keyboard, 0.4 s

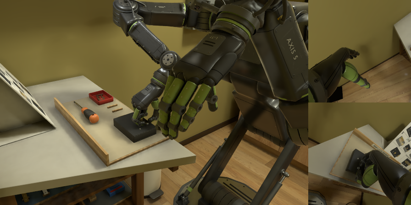R -19 439 717, 1 100 0, -86 1 -51, 4, tips 17 32 105, 19 58 107, 7 45 63, -10 42 56, -22 41 51. L 65 205 371, 0 100 0, 80 0 60, 96, tips 15 12 123, 21 -106 124, 4 -106 125, -13 -107 122, -28 -104 102. Base. Camera 470, 1 44 90, 100 -2 0

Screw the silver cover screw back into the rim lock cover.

R> a1 s3 q41 x1 index 1 1 1
